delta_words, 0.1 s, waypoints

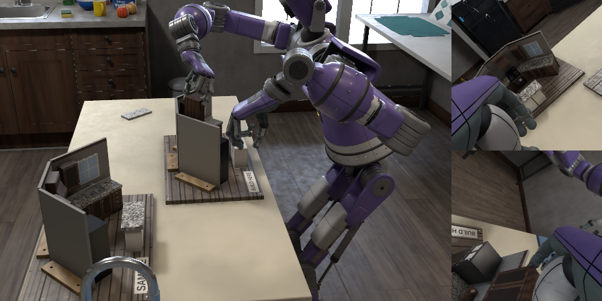R -86 564 1473, -27 91 -33, 78 0 -63, 34, tips 15 13 124, 15 80 125, 6 45 63, -10 44 55. L 57 544 1140, 0 100 0, 100 0 -5, 21, tips 14 -29 124, 24 -65 125, 7 -65 126, -10 -40 66. Base. Camera 831, 0 44 90, 100 -1 0

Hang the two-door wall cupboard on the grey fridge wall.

R right 1 down 52 tipaway 0 close 15t501522496i502477496m500500500r500500500 L right 0 tipaway 0 open 1t500500500i500500501m500500500r500500500 B500500500
